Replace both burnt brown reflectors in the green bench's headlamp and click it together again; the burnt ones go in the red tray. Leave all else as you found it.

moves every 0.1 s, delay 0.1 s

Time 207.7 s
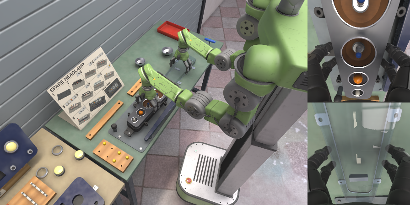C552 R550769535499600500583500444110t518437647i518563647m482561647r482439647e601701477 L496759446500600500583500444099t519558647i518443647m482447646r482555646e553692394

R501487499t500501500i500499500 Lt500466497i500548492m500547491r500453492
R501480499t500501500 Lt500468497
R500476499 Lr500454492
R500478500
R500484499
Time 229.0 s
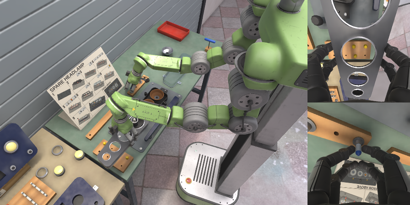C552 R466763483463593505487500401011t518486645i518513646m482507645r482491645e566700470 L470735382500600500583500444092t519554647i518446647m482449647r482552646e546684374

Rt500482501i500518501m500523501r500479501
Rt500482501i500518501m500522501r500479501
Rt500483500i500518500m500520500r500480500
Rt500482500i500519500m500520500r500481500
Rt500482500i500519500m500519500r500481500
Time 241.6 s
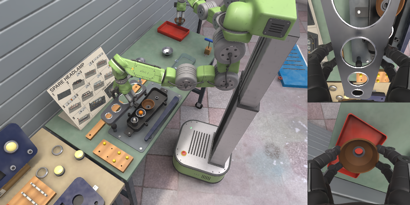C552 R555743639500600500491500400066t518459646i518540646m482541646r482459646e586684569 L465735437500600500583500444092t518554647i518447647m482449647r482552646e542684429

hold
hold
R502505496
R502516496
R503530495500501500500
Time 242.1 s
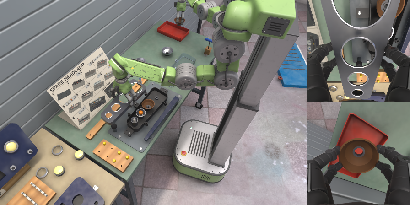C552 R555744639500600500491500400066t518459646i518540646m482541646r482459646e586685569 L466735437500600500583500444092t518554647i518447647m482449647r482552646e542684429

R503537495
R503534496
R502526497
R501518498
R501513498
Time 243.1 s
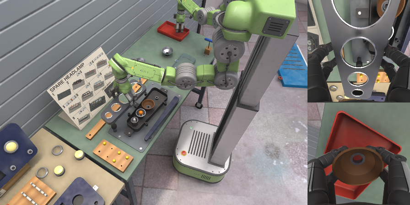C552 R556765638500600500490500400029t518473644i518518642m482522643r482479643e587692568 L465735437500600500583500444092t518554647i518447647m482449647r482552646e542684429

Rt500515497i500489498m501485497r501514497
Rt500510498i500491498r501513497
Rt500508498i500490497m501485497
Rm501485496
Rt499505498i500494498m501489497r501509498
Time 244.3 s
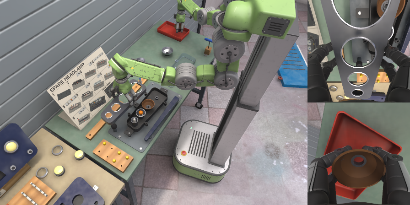C552 R556765638500600500490500400019t519480644i518514642m482521644r482480644e587692568 L465735437500600500583500444092t518554647i518447647m482449647r482552646e542684429

Rt500497500i500502500m500502500r500498500 Lt501468497i499548492m499546491r499457492
Rt500489501i500515502m500511501r500489501 Li499548492m499546491r499457492
Rt499480502i500522503m500521502r500479502 Li499548492m499545491r499457492
Rt499478502i500526503m500523502r500477502 Li499548492m499545491r499457492
Rt500480501i500524502m500522501r500478501 Li499548492m499545491r499457492
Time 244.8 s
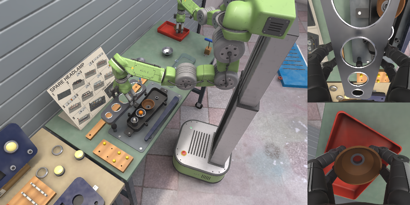C552 R556765638500600500490500400051t519464646i518530645m482535646r482466646e587692568 L465735437500600500583500444092t519554647i518446647m482449647r482552646e542684429

Rt500485500i500519501m500516500r500483500 Li499548492m499545491r499457492
Rt500492500i500512500m500510500r500490500 Li499548492m499545491r499457492
Ri500507500 Li499548492m499545491r499457492
Ri500503500 Li499548492m499545491r499457492
Rt500499500 Li499548492m499545491r499457492
hold
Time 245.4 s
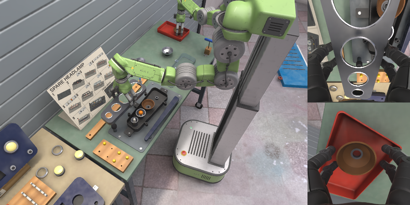C552 R556765638500600500490500400092t518446646i518554647m482555646r482446646e587692568 L465735437500600500583500444092t519554647i518446647m482449647r482552646e542684429

hold
hold
R501494499
R501486499
R499478495
R496473488500498500500
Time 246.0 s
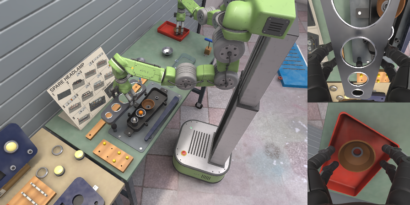C552 R556761638500600500490500400093t518445646i518554647m482555646r482446646e587692567 L465735438500600500583500444092t519554647i518446647m482449647r482552646e542684429

R491476476500495500500
R485488461499492500500
R482497451499488500500
R480500448500485500500
R480501448500484500500
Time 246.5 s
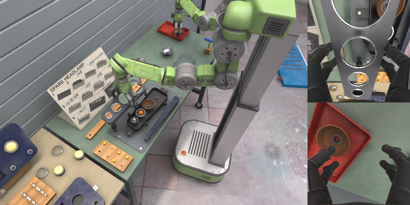C552 R549754620500600501505501400093t518445646i518554647m482555646r482446646e588694555 L465735437500600500583500444092t519554647i518446647m482449647r482552646e542684429

R480501448499484500500
R480501448499483500500 L501499500
R480501449499483500500
R481501450499485500500
R482501452499488500500e504499480 Le499501500
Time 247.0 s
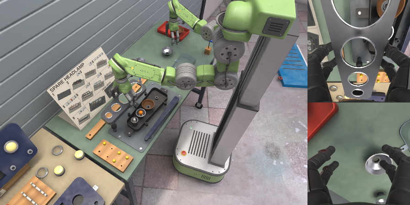C552 R536755590500600501537501407093t518445646i518554647m482555646r482446646e591699536 L465735437500600500583500444092t519554647i518446647m482449647r482552646e542684429

R485501460499491500500
R489501471499494500500
R494501483
R498500493499499501500
hold
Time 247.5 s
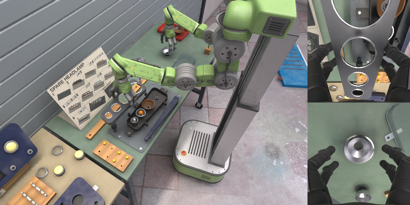C552 R530755577501600501546500411093t518445646i518554647m482555646r482446646e592698531 L465735437500600500583500444092t519554647i518446647m482449647r482552646e541684429

hold
hold
R501499500
hold
R501499501
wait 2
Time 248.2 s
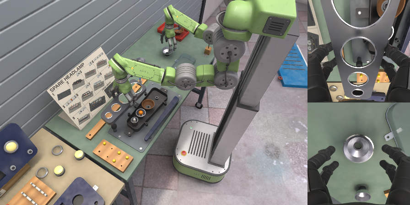C552 R530755577500600500546500411093t518445646i518554647m482555646r482446646e592699531 L465735437500600500583500444092t519554647i518446647m482449647r482552646e541684429

hold
R501506499
R500512499
R500515500
R500516500
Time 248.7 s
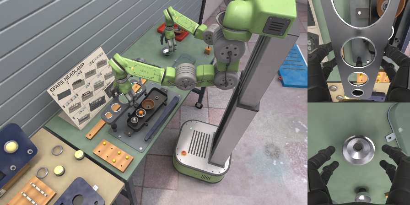C552 R530759577500600500546500411093t518445646i518554647m482555646r482446646e592699531 L465735437500600500583500444092t519554647i518446647m482449647r482552646e541684429

R501515500
R501513499
R501507499
hold
hold
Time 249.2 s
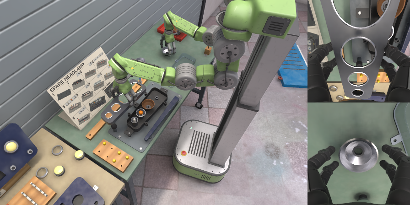C552 R530765577500600500546500411093t518445646i518554647m482555646r482446646e592702531 L465735437500600500583500444092t519554647i518446647m482449647r482552646e542684429

Rt500504500i500497500m500497500r500504500
Rt500506500i500495500m500494500r500506500
Ri500495500r500506500
Ri500495500m500494500r500506500
Ri500495500m500494500r500506500
Rt500501500i500495500m500494500r500506500
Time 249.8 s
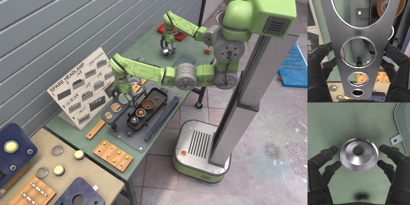C552 R530765577500600500546500411081t518451646i518548646m482548646r482453646e592702531 L465735437500600500583500444092t519554647i518446647m482449647r482552646e541684429

Rt500503500i500495500m500494500r500506500
Rt500504500i500495500m500499500r500501500
Rt500504500i500495500
Rt500504500i500495500
Rt500501500i500499500m500498500r500502500
Rt500507500i500489499m500488500r500512500
Rt500515499i500479497m500478498r500522498
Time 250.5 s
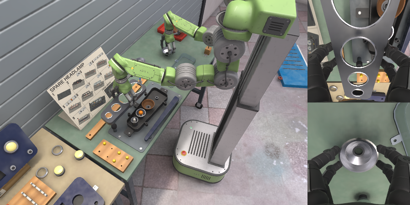C552 R530765577500600500546500411072t518455646i518543647m482545646r482456646e592702531 L465735437500600500583500444092t519554647i518446647m482449647r482552646e541684429

Rt500520498i500472495m500472495r500528495
R501498500
R501493500r500524495
R501487500m500477496
R501477500
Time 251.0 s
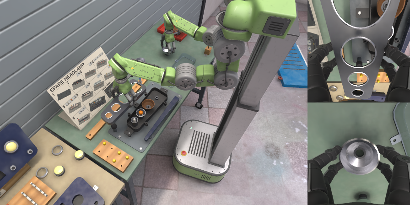C552 R530764577500600500546500411065t519458647i518539646m482540646r482460646e592702531 L465735437500600500583500444092t519554647i518446647m482449647r482552646e541684429

R501468499
R501464500
R501465500
R501473500
R501482500
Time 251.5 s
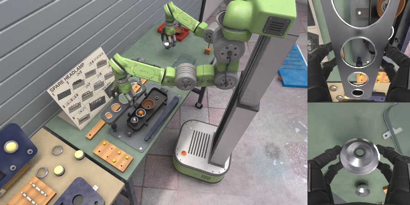C552 R530748577500600500546500411065t519458647i518539646m482540646r482460646e592696531 L465735437500600500583500444092t519554647i518446647m482449647r482552646e541684429

R501491499
hold
hold
R501500500
hold
hold
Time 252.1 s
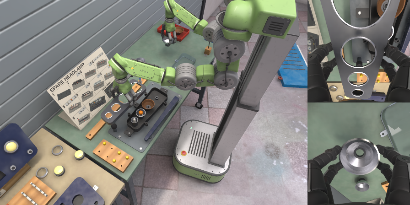C552 R530744577500600500546500411065t519458647i518539646m482540646r482460646e591694531 L465735437500600500583500444092t519554647i518446647m482449647r482552646e541684429

hold
hold
R501500500
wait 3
B499503500
B495511500
B489523500
B484536500
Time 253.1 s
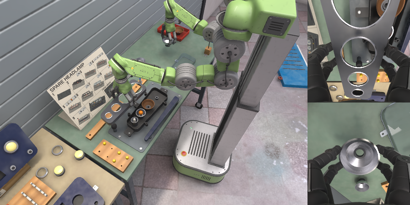C552 R530744576500600499546499411065t519458647i518539646m482540646r482460646e591694530 L465735436500600499583500444092t519554647i518446647m482449647r482552646e542684427

B480546500
B476553500
B474556501
B475556501
B476554500
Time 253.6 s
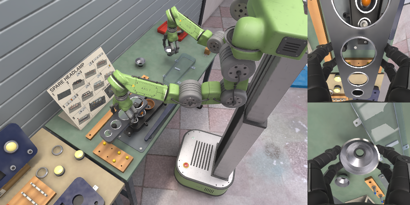C552 R533743547500600500546500411065t519458647i518539646m482540646r482460646e594694502 L468735408500600500583500445092t519554647i518446647m482449647r482552646e544684400

B478548500
B482540500
B487530500
B492518500
hold
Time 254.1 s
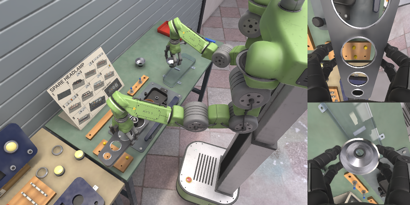C552 R535743521500600500546500411065t519458647i518539646m482540646r482460646e596694477 L470735381500600500583500444092t519554647i518446647m482449647r482552646e546684374

hold
hold
hold
hold
R502497495
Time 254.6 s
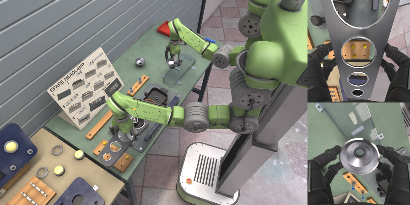C552 R535744522500600499546499411065t519458647i518539646m482540646r482460646e596694475 L470735382500600499583500444092t519554647i518446647m482449647r482552646e547684373

hold
hold
hold
hold
R497500494500499500500
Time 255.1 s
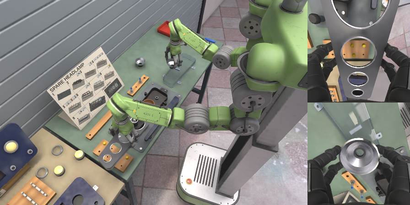C552 R535744520500600500546500411065t519458647i518539646m482540646r482460646e596694475 L471735380500600500583500445092t519554647i518446647m482449647r482552646e547684373

R493499485500497500500
R487500473500494500500
R481500463500492500500
R478500456500489500500
R477500454500486501500
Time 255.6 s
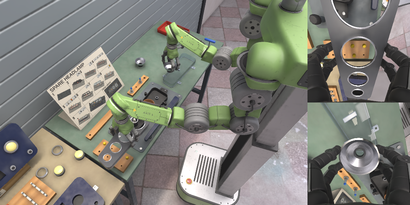C552 R529744510500600500553500415065t519458647i518539646m482540646r482460646e596695472 L471735381500600500583500445092t519554647i518446647m482449647r482552646e547684373

R478501454499485501500
R479501454499484501500
R480500453500484500500
R481500452500485500500
R482500454499488501500
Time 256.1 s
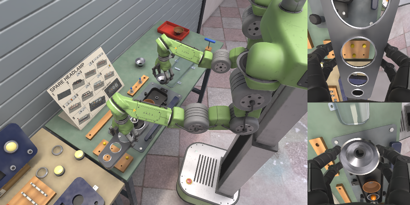C552 R517745485500600501574500433065t519458647i518539646m482540646r482460646e591695467 L471735381500600500583500445092t519554647i518446647m482449647r482552646e547684373

R485500458499490501500
R489500468499493500500t499517497i501476495m501477496r501524495
R493500479499496500500i501476495m501477496r501524495
R498500490i501476495m501477496r501524495
Ri501475495m501476496r501524495
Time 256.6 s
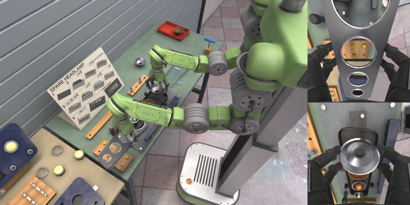C552 R509745465501600500584500446065t519458646i518539646m482540646r482461646e585695463 L471735380500600500583500445092t519554647i518446647m482449647r482552646e547684373

Ri501475495m501476496r501524495
R501499501i501476495m501476496r501524495
R501500501500500501500i501476495m501476496r501524495
R502505503501500502500i501475495m501476496r501524495
R503512504502500502500i501475495m501476496r501524495
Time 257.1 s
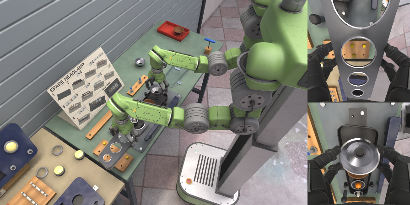C552 R509746465499600500585501447065t518458646i518539646m482540646r482461646e586696463 L471735380500600500583500445092t519554647i518446647m482449647r482552646e547684373

R503518504502500502500i501475495m501476496r501524495
R502521503502500502500i501476495m501476496r501524495
R501518502i501476495m501476496r501524495
R501514501i501475495m501476496r501524495
R501511500i501475496m501476496r501524496
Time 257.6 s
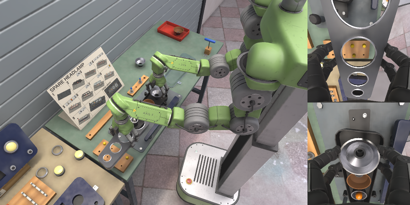C552 R509755466497600503584504447065t518458646i518539646m482540646r482461646e588700463 L471735380500600500583500445092t519554647i518446647m482449647r482552646e547684373

R502509500i501475496m501476496r501524496
R501505500i501475495m501476496r501524495
Ri501475495m501476496r501523495
Ri501475495m501476496r501523495
Ri501475495m501476496r501523496
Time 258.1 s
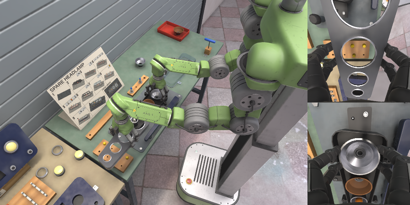C552 R509758466497600503584504447065t518458646i518539647m482540646r482461646e588701463 L471735380500600500583500445092t519554647i518446647m482449647r482552646e547684373

Rt500513498i501481497m501482497r501518497
Rt500504500i500493500m500494500r500506500
Rt500499500i500501500m500501500r500499500
Rt500499500i500501500m500501500r500499500
Rt500498500i500502500m500501500r500498500
Rt500498500i500502500m500502500r500498500
Rt500495500i500507500m500505500r500493500 Lt499468497i501549492m501545491r501458492
Rt500493500i500509500m500509500r500491500
Rm500507500
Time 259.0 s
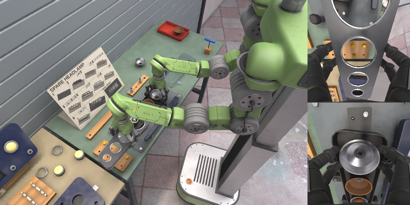C552 R509759466497600503584504447079t519452646i518547647m482547647r482453647e589701463 L471735380500600500583500445092t518554647i518447647m482449647r482552646e547684373

Rt500497500
hold
hold
R502498500
R502493500
R501486500
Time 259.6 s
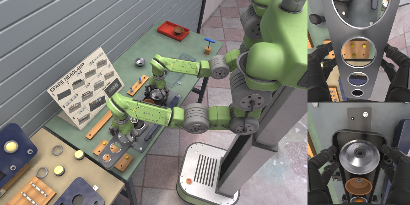C552 R510758466497600503584504447086t519449646i518551647m482551647r482449646e589701463 L471735380500600500583500445092t518554647i518447647m482449647r482552646e547684373

R499477497
R496473492
R488480481499500499500
R481490471498500498500
R478496466
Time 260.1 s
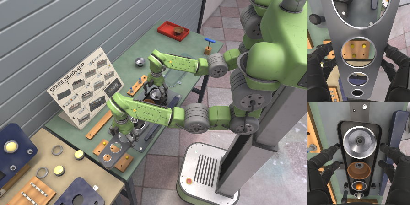C552 R506748461498600502584503447086t519449646i518551647m482551647r482449646e585697462 L471735380500600500583500445092t518554647i518447647m482449647r482552646e547684373

R478499467498500499500
R485506475
R492512485
R497515494
R500516499
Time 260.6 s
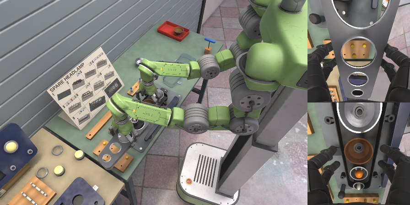C552 R497751447500600501585501447086t519449646i518551647m482551647r482449646e574695457 L470735380500600500583500445092t518554647i518447647m482449647r482552646e547684373

R502516501
R502513501
R501507501
hold
hold
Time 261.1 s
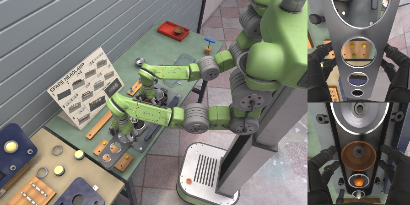C552 R497758447499600500585501447086t519449646i518551647m482551647r482449646e574697457 L471735380500600500583500445092t518554647i518447647m482449647r482552646e547684373

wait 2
Rt500506500i500498500m500497500r500503500
Rt500508500i500496500m500495500r500505500
Rt500506500m500495500r500505500
Rt500502500i500495500m500495500r500505500
Ri500495500m500495500r500505500
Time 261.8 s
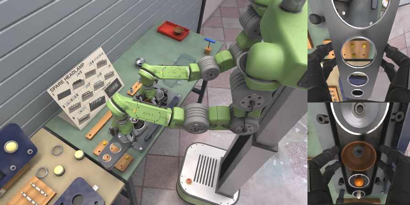C552 R497758447499600500584501447076t519456646i518548647m482547646r482453646e574698457 L471735380500600500583500445092t518554647i518447647m482449647r482552646e547684373

Ri500495500m500495500r500505500
Rt500503500i500495500m500495500r500505500
Rt500505500i500495500m500495500r500505500
Rt500505500i500495500m500495500r500505500
Rt500505500i500495500m500495500r500505500
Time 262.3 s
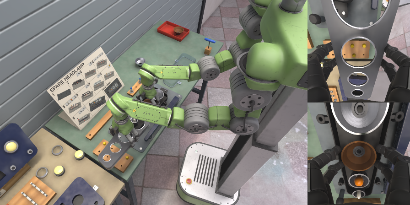C552 R497758447499600500584501447067t519458646i518541647m482540646r482460646e574698457 L471735380500600500583500445092t518554647i518447647m482449647r482552646e547684373

Rt500505500i500495500m500500501r500500501
Rt499500500i500495500m500501500
Rt500504500i500494499m500493499r500507499
Rt500511499i500484497m500482497r500517497
Rt500519496i500476494m500474494r500526494
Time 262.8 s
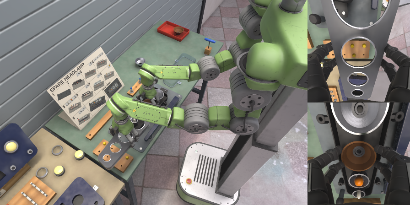C552 R497758447499600500584501447059t518461647i518537647m482538647r482462647e574698457 L471735380500600500583500445092t518554647i518447647m482449647r482552646e547684373

Rt500519496i500474494m500474494r500526494
R501498500t500517496r500526494
R501492500m500474494
R501485500e498491500 Le499501500
R502476501
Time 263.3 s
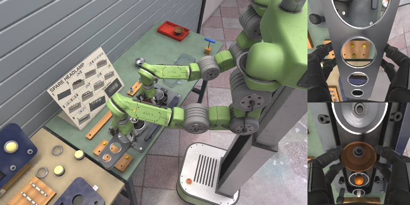C552 R496755447499600500584501446054t519465646i518535646m482537646r482464646e574696457 L471735380500600500583500445092t518554647i518447647m482449647r482552646e547685373

R503470503
R506474514500502500500
R511481526500504499500
R516490539500506499500
R519496547500508500500
